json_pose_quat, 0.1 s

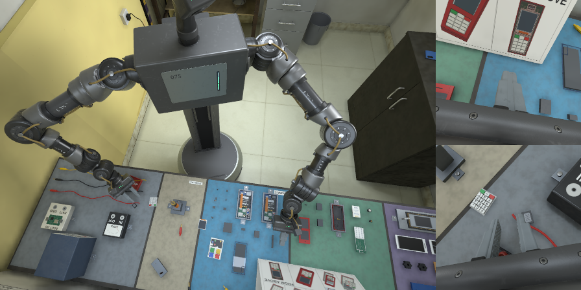R 378 -397 45, 51 35 -79, 56 -83 0, 25. L 696 247 85, 68 -23 -70, -32 -95 0, 0. Base. Camera 644 2 1113, -40 5 -91, 17 98 -3
{"right": {"position": [0.378, -0.397, 0.045], "rotation": [0.098, -0.903, -0.278, -0.312], "gripper": 0.025}, "left": {"position": [0.696, 0.247, 0.085], "rotation": [0.063, 0.909, -0.148, 0.383], "gripper": 0.000}, "base": [0.000, 0.000, 0.000]}

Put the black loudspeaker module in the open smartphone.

{"right": {"position": [0.399, -0.411, 0.031], "rotation": [0.099, -0.901, -0.288, -0.308]}}
